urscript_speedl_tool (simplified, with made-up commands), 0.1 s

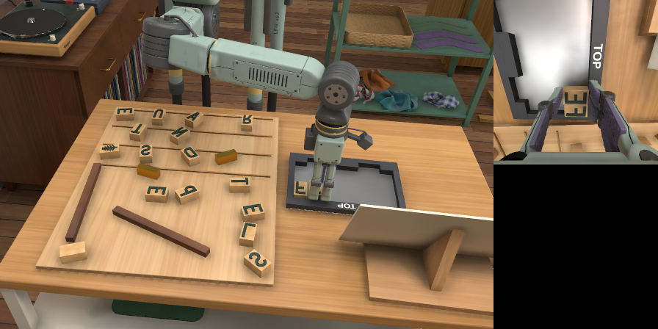R 182 685 764, 0 100 1, -12 1 -99, 44. Base. Camera 728, 2 64 77, 100 -3 0

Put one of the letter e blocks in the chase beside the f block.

speedl(in_tool([-0.014, 0.008, 0.021, 0.00, 0.00, 0.00]), a=5)
rq_move(174)
set_base([0.000, 0.000, 0.00])
